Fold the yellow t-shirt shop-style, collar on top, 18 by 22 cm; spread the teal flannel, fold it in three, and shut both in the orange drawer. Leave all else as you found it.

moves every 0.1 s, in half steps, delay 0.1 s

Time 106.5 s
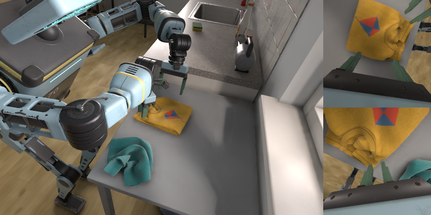C542 R489645402497600499549501413024e459590332 L520637431492597475405500531090e488572512

R499476484514486479500
R499478484513488481500
R498482486510490484500
R499490492
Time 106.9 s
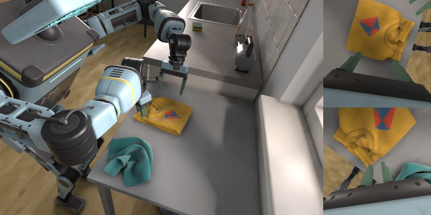C542 R489641398513599510558500418024e455589320 L520637431492597475405500531090e488572512

hold
hold
hold
R496492487500498500503 L501502497502500499500
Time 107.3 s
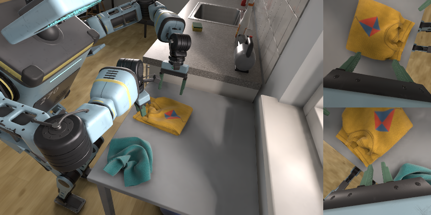C542 R489639397517598512560500420024e454589318 L520637431492597475405500531090e488572512

R491484473 L502504493504500499500
R491480465 L503506491504500499500
R490482463 L503506491504500499500
R489480461 L503508491506500498500
